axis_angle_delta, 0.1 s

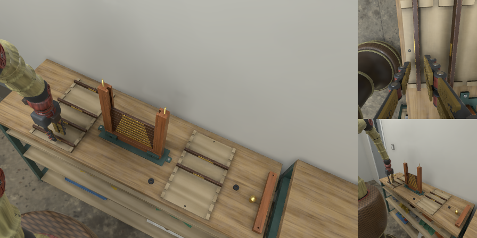R 446 301 57, 1 0 -100, 100 1 1, 27. Base. Camera 72 -278 1103, 54 15 -83, 42 -90 12

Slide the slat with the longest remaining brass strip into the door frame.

position: 0.1 0.0 -1.9
base: 0.0 0.0 0.0
